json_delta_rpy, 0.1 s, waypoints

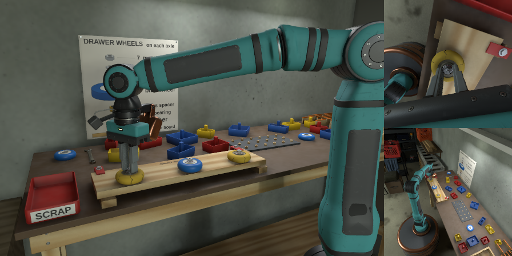R 436 415 79, 0 0 -100, 94 35 0, 21. Base. Camera -185 670 345, 78 -58 -24, -59 -80 1

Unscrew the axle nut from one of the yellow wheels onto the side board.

{"arm": {"position": {"x": 0.0, "y": 0.3, "z": -0.1}, "rotation": {"roll": -0.3, "pitch": -0.2, "yaw": 0.0}, "grip": 0.00}, "base": {"forward": -0.1, "left": -0.1, "turn_left": 0.0}}
